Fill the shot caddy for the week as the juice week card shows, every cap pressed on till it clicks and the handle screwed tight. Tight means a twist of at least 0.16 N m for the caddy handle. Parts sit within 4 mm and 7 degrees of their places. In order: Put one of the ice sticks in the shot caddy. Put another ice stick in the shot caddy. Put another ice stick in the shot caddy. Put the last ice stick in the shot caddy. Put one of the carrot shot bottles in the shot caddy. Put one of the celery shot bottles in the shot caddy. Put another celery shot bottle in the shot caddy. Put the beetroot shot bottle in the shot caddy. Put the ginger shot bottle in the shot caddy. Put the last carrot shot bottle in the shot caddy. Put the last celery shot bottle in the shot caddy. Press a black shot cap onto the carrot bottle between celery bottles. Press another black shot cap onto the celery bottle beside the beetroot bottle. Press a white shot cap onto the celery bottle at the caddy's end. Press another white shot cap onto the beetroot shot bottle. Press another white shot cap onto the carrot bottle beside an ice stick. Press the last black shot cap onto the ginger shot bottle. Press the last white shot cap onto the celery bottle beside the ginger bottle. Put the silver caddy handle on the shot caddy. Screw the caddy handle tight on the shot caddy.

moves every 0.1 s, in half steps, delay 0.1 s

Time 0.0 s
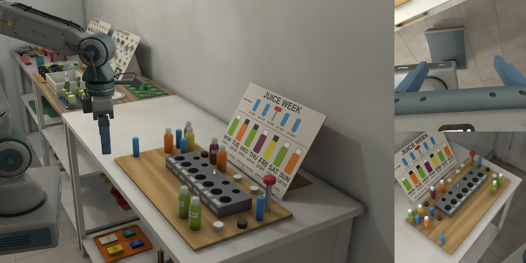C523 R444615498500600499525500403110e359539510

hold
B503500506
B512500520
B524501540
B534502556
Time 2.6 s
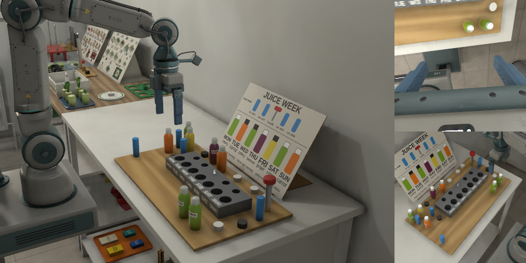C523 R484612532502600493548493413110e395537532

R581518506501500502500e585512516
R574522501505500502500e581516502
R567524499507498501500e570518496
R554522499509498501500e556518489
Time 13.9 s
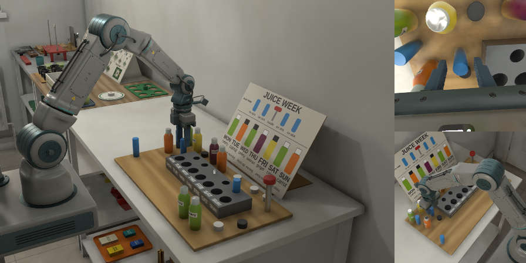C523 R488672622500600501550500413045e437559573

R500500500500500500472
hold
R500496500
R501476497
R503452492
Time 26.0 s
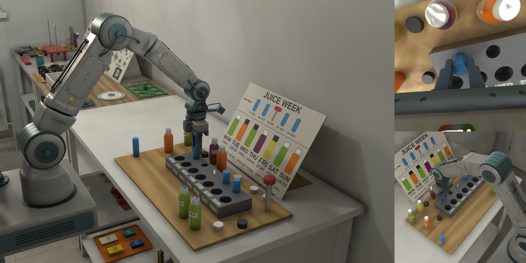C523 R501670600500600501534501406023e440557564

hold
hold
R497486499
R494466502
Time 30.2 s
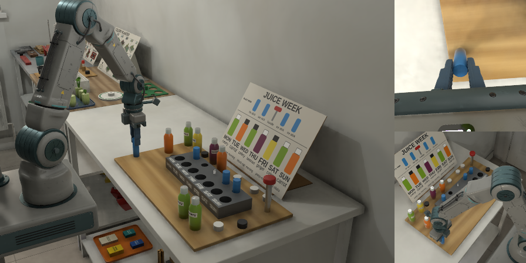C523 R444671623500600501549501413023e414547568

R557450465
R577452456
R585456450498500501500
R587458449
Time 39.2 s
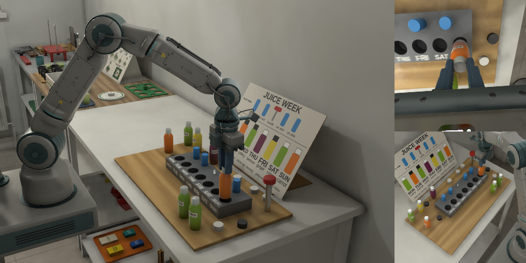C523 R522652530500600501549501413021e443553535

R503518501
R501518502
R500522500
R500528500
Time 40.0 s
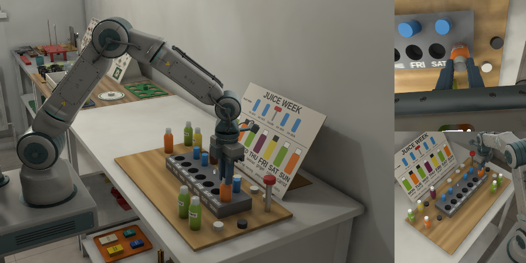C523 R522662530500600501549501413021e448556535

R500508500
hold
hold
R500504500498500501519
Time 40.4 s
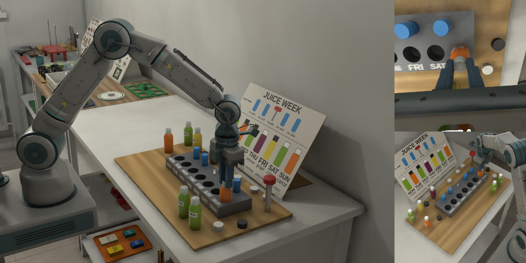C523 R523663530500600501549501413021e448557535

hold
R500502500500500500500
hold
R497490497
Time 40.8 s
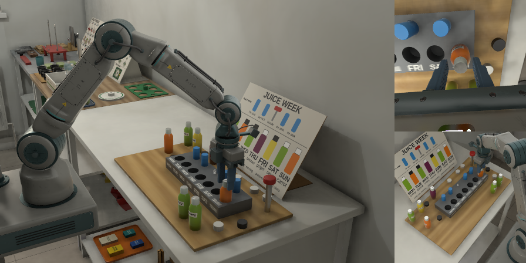C523 R523664530500600500549500413040e448557535

R494472496
R479456483
R459450461
R442458442
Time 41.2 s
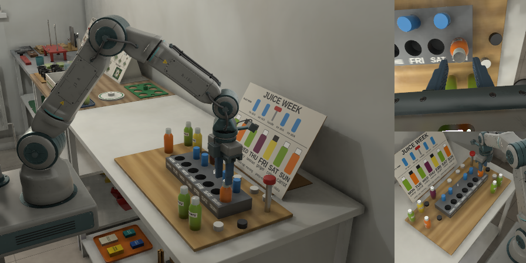C523 R518657526500600500549500413040e442553533

R431466432
R430480432
R433494435
R448510450
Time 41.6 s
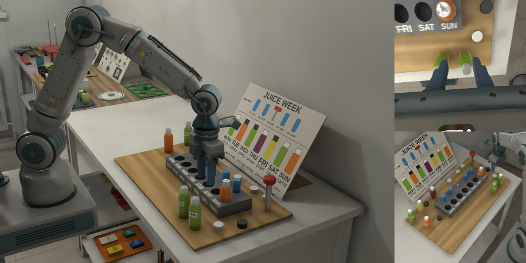C523 R506652514500600500549500413040e433547530

R470522470
R487524486
hold
hold
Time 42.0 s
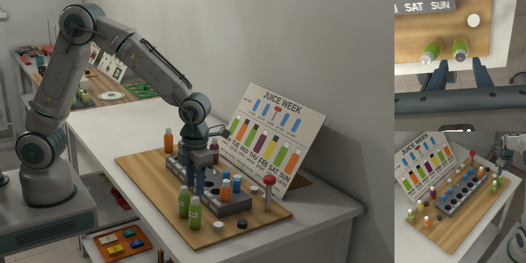C523 R500656508500600500549500413040e430546528

hold
hold
R501512502500500500503
R501524502
R501536502
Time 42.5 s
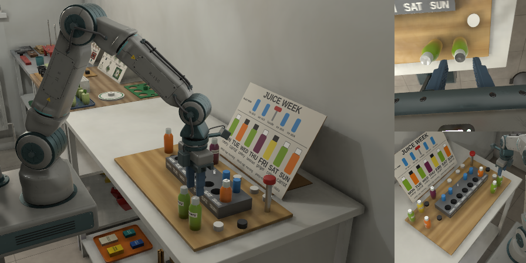C523 R500657508500600500549500413043e431547528

R500538500
R500534500
R502524499
R500512500
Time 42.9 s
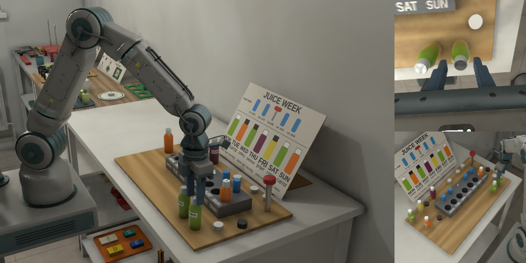C523 R501664508500600500549500413043e435549527

R500504500
hold
hold
R500500500500498500460
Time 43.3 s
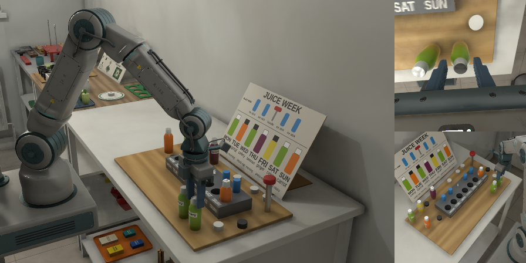C523 R501665508500600500549500413043e435549527

R500500500500500500460
R500500500500500500471
hold
R501486502
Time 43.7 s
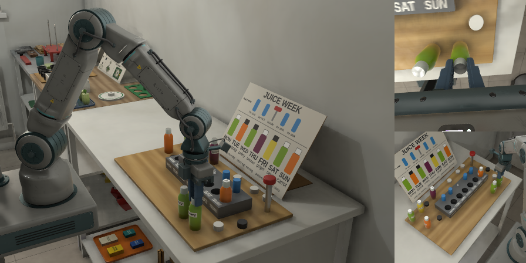C523 R501665508500600500550500413021e435549527

R502464506
R508438518
R517422539
R527418558
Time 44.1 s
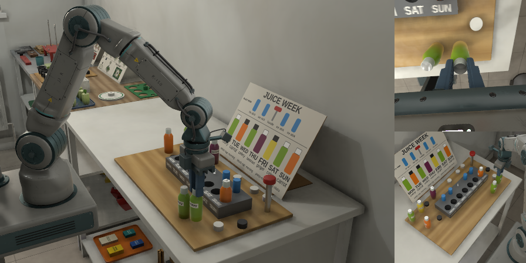C523 R502657511500600500550500413021e432547528

R534420568
R537430576
R539440581
R539460581
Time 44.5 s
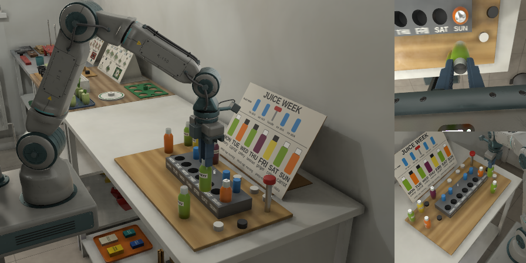C523 R509641525500600500550500413021e428545533

R536488574
R529524557
R520556541
R513568525
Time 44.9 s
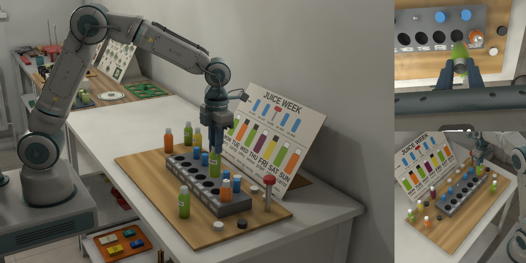C523 R516643540499600500550500413021e435548538

R506560513
R502540504
hold
hold
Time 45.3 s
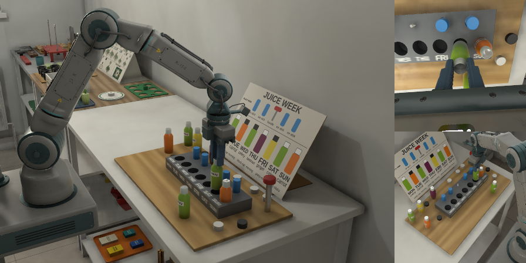C523 R517652542500600500550501413021e439551538

R499498498
hold
hold
R500506500
R500512500
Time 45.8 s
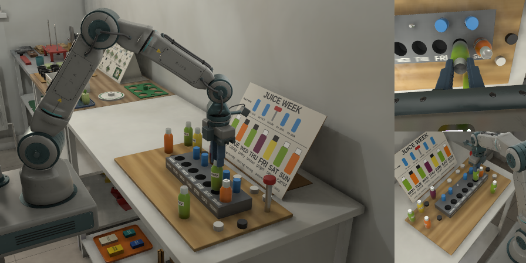C523 R517652541500600500550500413021e439551538

R500516500
R500518500
R500522500
R500528500
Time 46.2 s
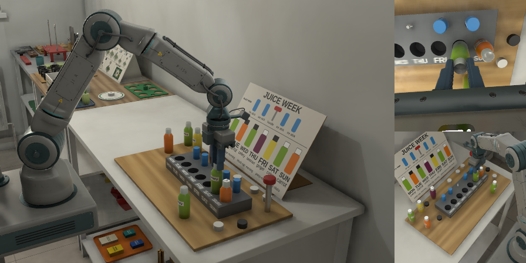C523 R517656541500600500550501413021e441552539

R500532500
R502530499
R500524500
R500518500
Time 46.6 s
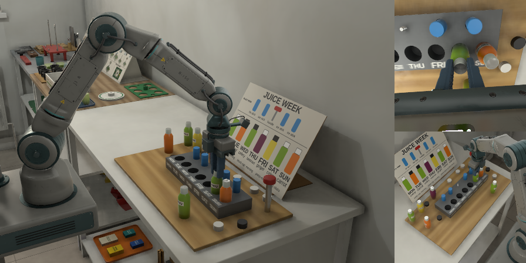C523 R517663541500600501550501413021e444554539

R500510500
hold
hold
R500502500500500500519
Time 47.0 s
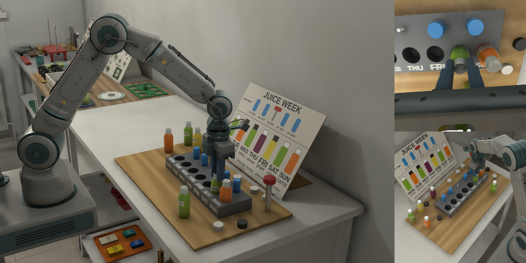C523 R517664541499600501550501413021e444554539

hold
hold
hold
R497488499
R494470496
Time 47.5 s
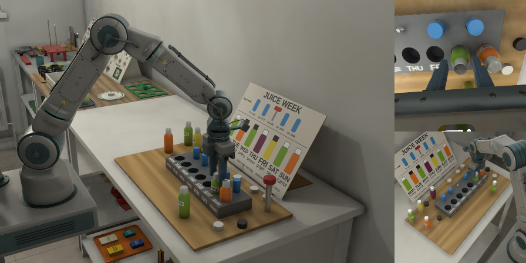C523 R517664541499600501550501413040e444554539

R478456483
R455452467
R436458451
R425468443
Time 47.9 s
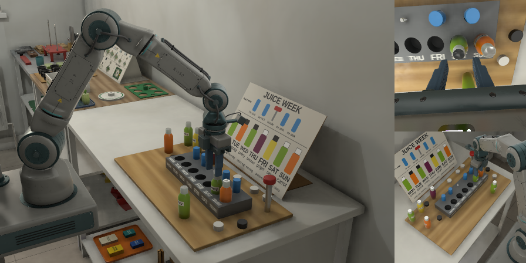C523 R511655537500600500550500413040e434548536

R423482442
R426496445
R442510455
R467522473
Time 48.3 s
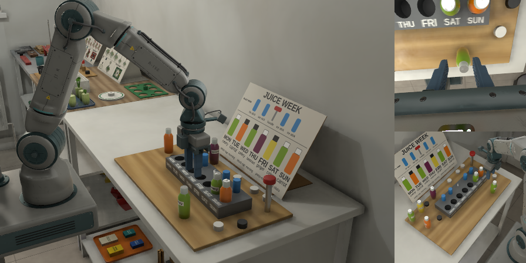C523 R497652527500600500550500413040e424543533

R486524488
hold
hold
hold
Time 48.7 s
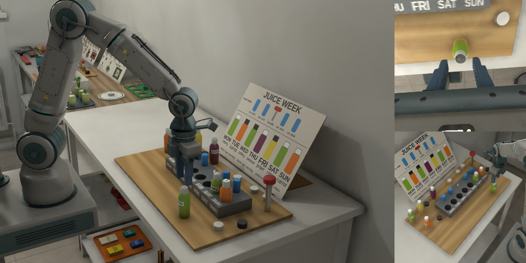C523 R492656523500600500550500413040e423543532

hold
R500510500502500499503
R500522500
R499532498
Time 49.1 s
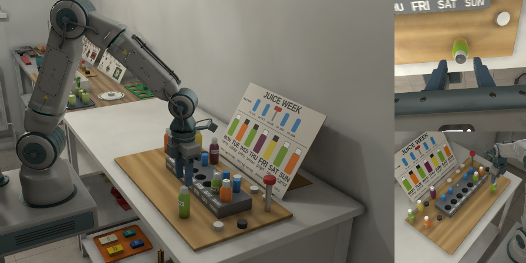C523 R492658523500600501550501413043e424543532

R502536499
R500532500
R500524500
R500514500
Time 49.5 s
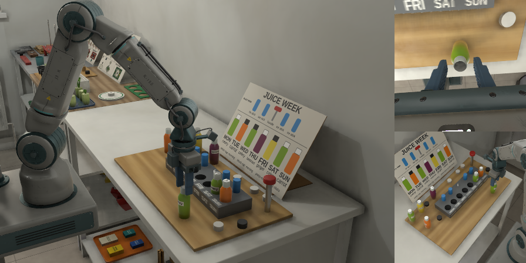C523 R492664523500600501550501413043e428545532

hold
hold
hold
R500500500500500500460
R500500500500500500460
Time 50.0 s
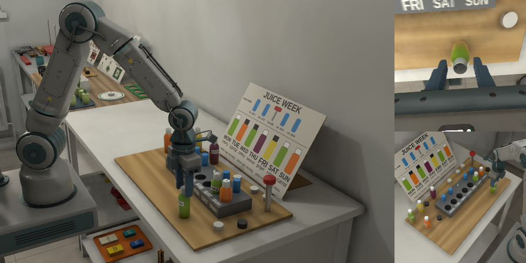C523 R492665523500600501550501413043e428545532

R500500500500500500474
hold
R499488503
R499470509
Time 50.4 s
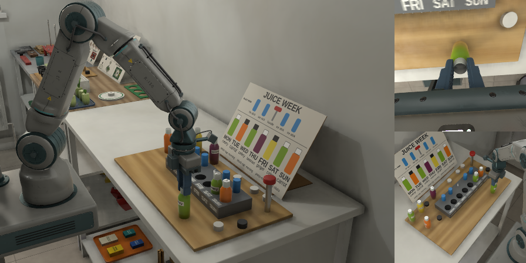C523 R492664523500600501550501413021e428545532

R503454527
R507448556
R511452580
R512462593
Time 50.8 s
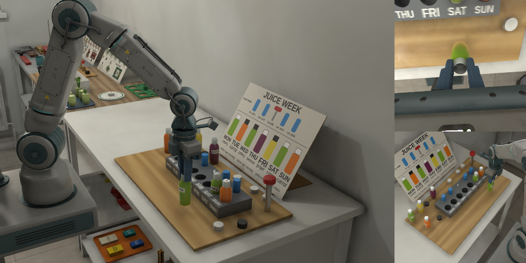C523 R494655533500600501550501413021e422543535

R512470599
R511474602
R511478602
R512484604500500500500
